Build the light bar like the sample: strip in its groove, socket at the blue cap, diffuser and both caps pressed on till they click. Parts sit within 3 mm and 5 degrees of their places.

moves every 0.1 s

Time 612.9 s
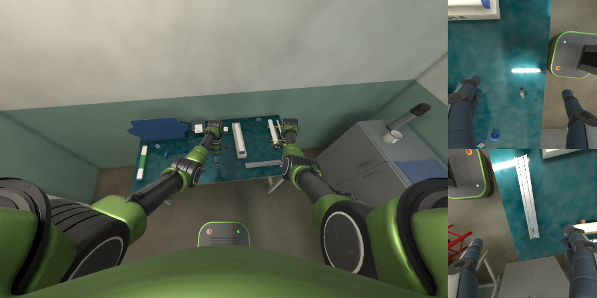C559 R590716367500600500500500600126t500425646i512574647m488574647e570631305 L487716364500600500501500400126t500575645i512426647m488426647e462632303

R499498498 L499499498
R499499498
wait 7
R499498498500501500500t500501500i500499500m500499500 Lt500499500i500501500m500501500
R501499498500506500500t500509500i500491500m500491500 Lt500491500i500509500m500509500
R503500498500513500500t500512500i500488500m500488500 Lt500488500i500512500m500512500
R508502496500526500500t500511500i500489500m500489500 Lt500489500i500511500m500511500
R514503494500537500500t500510499i500490499m500490499 Lt500489500i500511500m500511500
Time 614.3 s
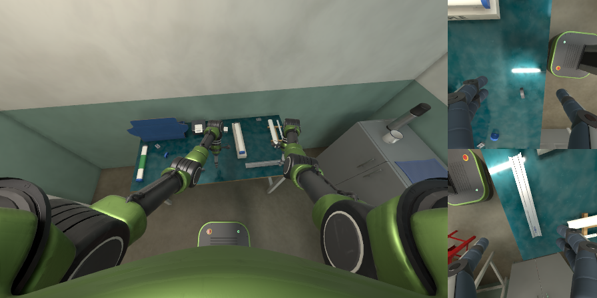C559 R591716367500600500514500599109t500436646i512562647m488562647e572630306 L487716364500600500501500400109t500564646i512437647m488437647e462632303

R520504490499546501500t500511500i500489500m500489500 Lt500489500i500511500m500511500
R524504487499550501500t500511500i500489500m500489500 Lt500489500i500511500m500511500
R528503482500552501500t500512500i500488500m500488500 Lt500489500i500511500m500511500
R532502479500552500500t500511497i500489496m500489496 Lt500489500i500511500m500511500
R536502474500552500500t500511493i500489492m500489492 Lt500489500i500511500m500511500
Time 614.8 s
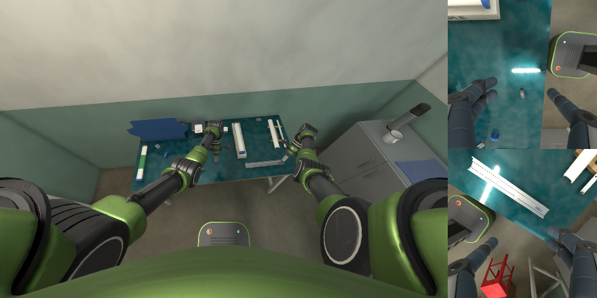C559 R602718362499600500577501564075t500453645i512546646m488546646e581632300 L487716364500600500501500400077t500548646i512453647m488453647e462632303

R539501471500552500500t500512487i500487486m500487486 Lt500494500i500505500m500505500
R543500467500552500500t500512486i500488487m500488487 Lt500489498i500509499m500509499
R546499464500552499500t500511490i500489491m500489491 Lt500498500i500503500m500503500
R548498463499551499500t500511495i500490496m500490496 Lt500489498i500509499m500509499
R545498464499548499500t500510499i500490499m500490499 L499499499t500474493i500521496m500521496
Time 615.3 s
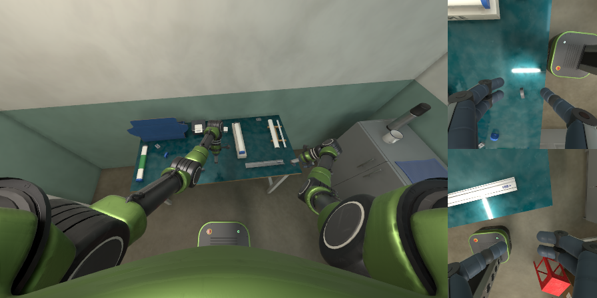C559 R619719350499600500600501499042t500469630i512529631m488529631e586641282 L487716364500600500501500400058t500538645i512462646m488462646e462632303

R536497470500538499500t500504500i500499500m500499500 Lt500500501i500501500m500501500
R524498478500527499500t500508496i500494498m500494498 Lt500508502i500495501m500495501
R513498488500515499500t500503500i500497500m500497500
R505498495t500505500i500495500m500495500
Rt500500501i500499500m500499500
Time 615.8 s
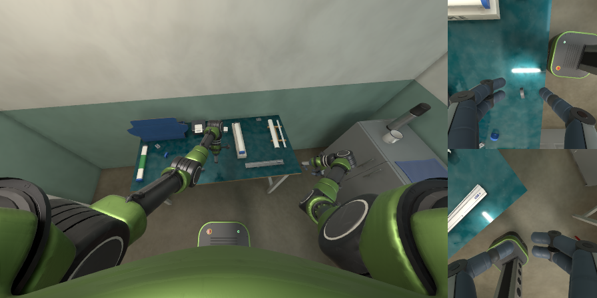C559 R632718341500600500589500454023t500479629i512520630m488520630e586644275 L487716364500600500501500400055t500537646i512464647m488464647e462632304

Rt500512493i500491496m500491496
Rt500501500i500498500m500498500
Rt500507497i500495498m500495498
Rt500496504i500502502m500502502
Rt500497503i500502502m500502502
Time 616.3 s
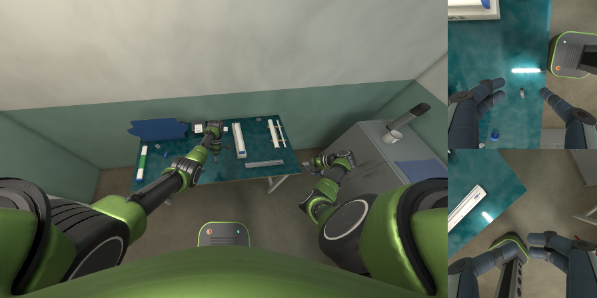C559 R632718340500600500589500454013t500485628i512516629m488516629e586644274 L487716364500600500501500400056t500537646i512464647m488464647e462632303

R498498498
hold
R498498498t500499500
hold
hold
hold
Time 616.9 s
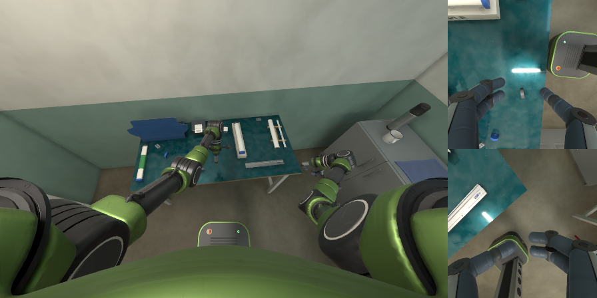C559 R632718340500600500589500454018t500482629i512517631m488517631e585645274 L487716364500600500501500400056t500537646i512464647m488464647e462632303

B502496503
B507490509
B514482517
B519474523
B524467529
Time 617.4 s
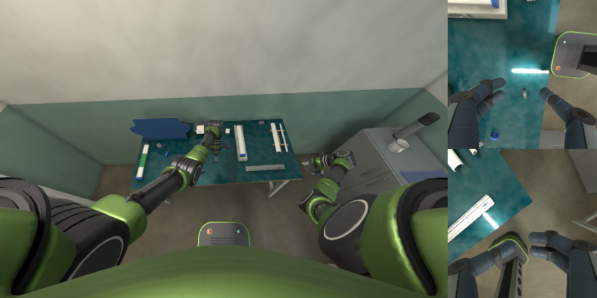C559 R633717341500600500589500454018t500482629i512517631m488517631e588644276 L488715365500600500501500400056t500537646i512464647m488464647e464631306

B529461535
B533456540
B536452544
B539449547
B541447548
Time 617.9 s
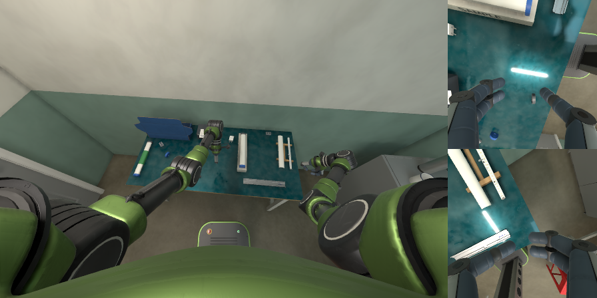C559 R632718341500600500589500454018t500482629i512517631m488517631e583644271 L487715365500600500501500400056t500537646i512464647m488464647e461632303

B541447549
B541447549
B540448549
B538450546
B535453543
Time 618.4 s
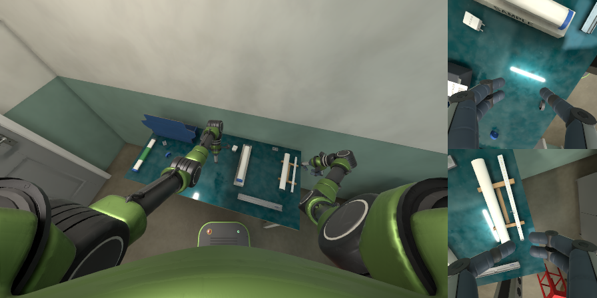C559 R631718340500600499589500454018t500482629i512517631m488517631e583645270 L486716364500600500501500400056t500537646i512464647m488464647e460632302

B532457539
B528463534
B523470528
B517476522
B512483515
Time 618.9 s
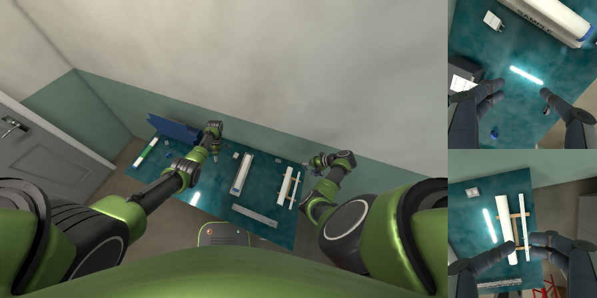C559 R631718339500600499589500454018t500482629i512517631m488517631e583645271 L486716364500600500501500400056t500537646i512464647m488464647e460632301

B506491508
hold
hold
hold
hold
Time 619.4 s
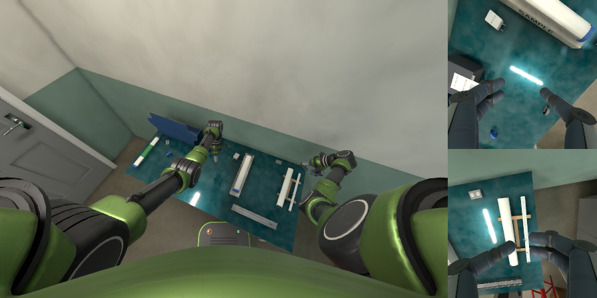C559 R632718340500600500589500454018t500482629i512517631m488517631e586645274 L487715365500600500501500400056t500537646i512464647m488464647e463632304

hold
hold
hold
hold
hold
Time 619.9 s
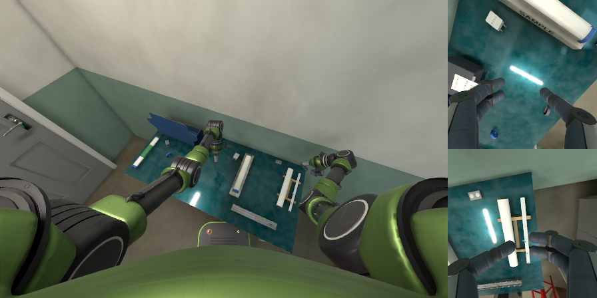C559 R631718340500600499589500454018t500482629i512517631m488517631e585645274 L487716364500600500501500400056t500537646i512464647m488464647e462632303

L498499498
R499503499e502502502 L499503499e501501503
R500510500e502509502 L500510499e501508503
R500518500e502518502 L500518499e501516503
R499525499e501523502 L499525499e501520504
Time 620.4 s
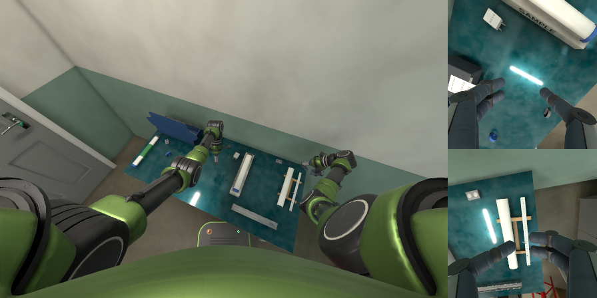C559 R632718340500600500589500454018t500482629i512517631m488517631e586643274 L487716364500600500501500400056t500537646i512464647m488464647e462630304

R499530499e502524502 L499530499e502520505
R498529499e502524502 L498529499e501521505
R499526499e501524502 L499526498e501523503
R499523499e501525501 L499524498e501524502
R499524499e501525501 L499525498e501524502
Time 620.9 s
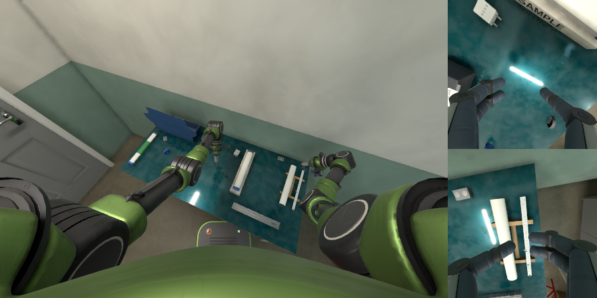C559 R632720340500600500589500454018t500482629i512517631m488517631e586643274 L487717364500600500501500400056t500537646i512464647m488464647e463630304

R499525499e501525502 L499525498e501523503
R499525499e501525502 L499525499e501523503
R499524499e501525502 L499525499e501523503
R499523499e501525501 L499523499e500524502
R499518499e500525500 L499519499e500527499
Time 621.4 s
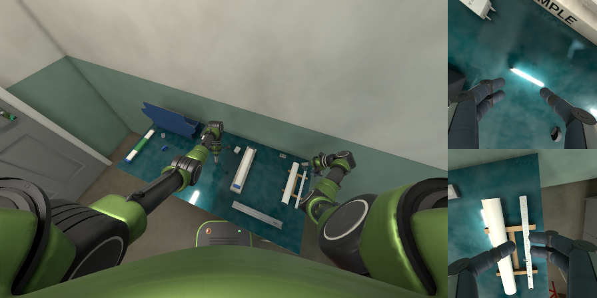C559 R632720340500600499589500454018t500482629i512517631m488517631e586643274 L487717364500600500501500400056t500537646i512464647m488464647e463630304

R499511499e500519500 L499511498e499520499
hold
hold
hold
hold
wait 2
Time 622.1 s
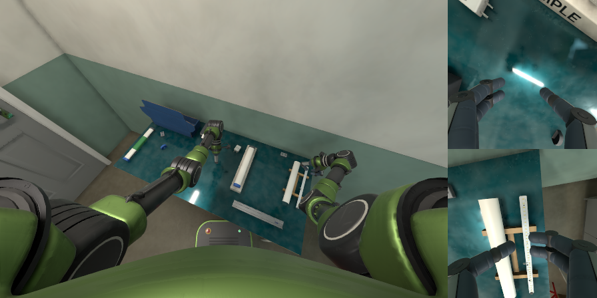C559 R632718340500600500589500454018t500482629i512517631m488517631e585645274 L487716364500600500501500400056t500537646i512464647m488464647e462632304

R498504494
R496510488
R493522477
R492530470500499500500
R493534473
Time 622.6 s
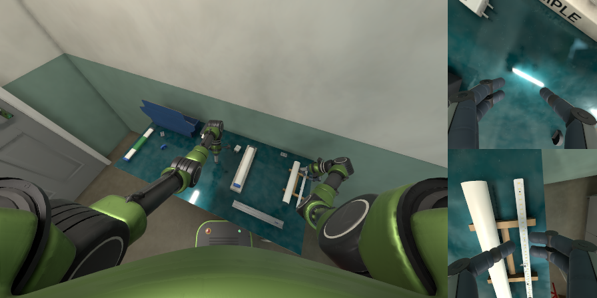C559 R630726333500600499589500454018t500482629i512517631m488517631e583646271 L487716364500600500501500400056t500537646i512464647m488464647e462632303

R495531483
R497523492
R498514497
hold
R499501499
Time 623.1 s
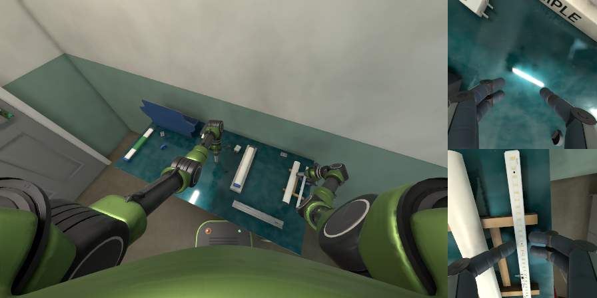C559 R629734330500600499589500455018t500482629i512517631m488517631e583647270 L487716364500600500501500400056t500537646i512464647m488464647e462632304

hold
hold
Rt500505500i500495500m500495500
hold
Rt500505500i500495500m500495500
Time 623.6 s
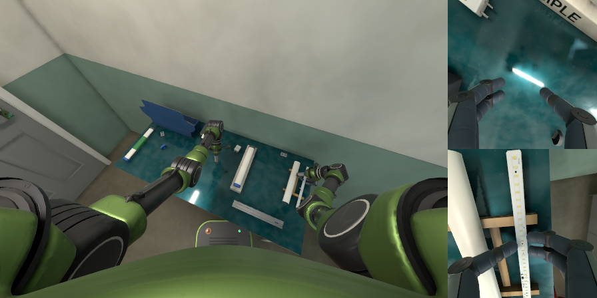C559 R629734330500600499589500455011t500485630i512514631m488514631e584647270 L487716364500600500501500400056t500537646i512464647m488464647e462632304

Rm500495500
Rt500502499i500498499m500499499
Rt500503497i500497498m500498498
hold
Rt500504499i500497499m500497499
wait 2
Rt500501500i500498499
Rm500497499
R499500499
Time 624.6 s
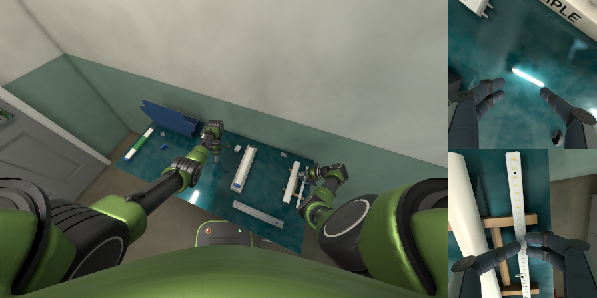C559 R629734330500600500589500455005t500489628i512512630m488512630e584647270 L487716364500600500501500400056t500537646i512464647m488464647e462632304

R499495499
R499488499
R499476499
R499467499
R499466498
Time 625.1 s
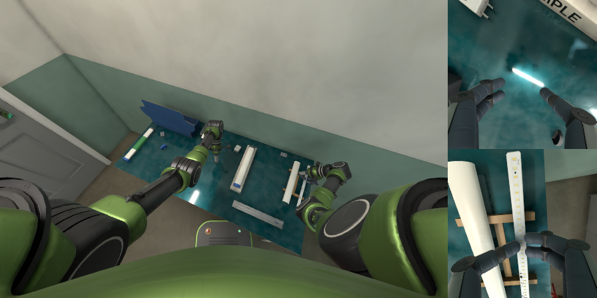C559 R629728330500600500589500455005t500489628i512511630m488511630e581648268 L487716364500600500501500400056t500537646i512464647m488464647e462632303

R499470499
R499481499500500500500
hold
R499497499
hold
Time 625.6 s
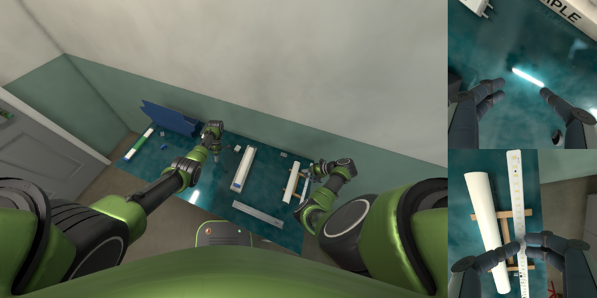C559 R629720330500600500589500455005t500489628i512511630m488510630e580649267 L487716364500600500501500400056t500537646i512464647m488464647e462632304

hold
R499498499
R499495499e501496501 L499495499e501494503
R499488499e501489501 L499488499e501487503
R499479499e501481501 L499479499e500479502
R499471499e500476501 L499472499e500475501
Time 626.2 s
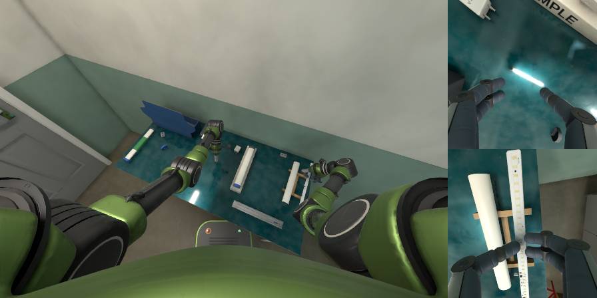C559 R629720330500600500589500455005t500489628i512511630m488510630e580649266 L487715364500600500501500400056t500537646i512464647m488464647e462632303

R499468499e500474501 L499469498e500473501
R499469499e501473501 L499469498e501471502
R499469499e501472501 L499469498e501469504
R500471499e501472501 L499470499e501469504
R500471499e501472501 L499471499e501469503
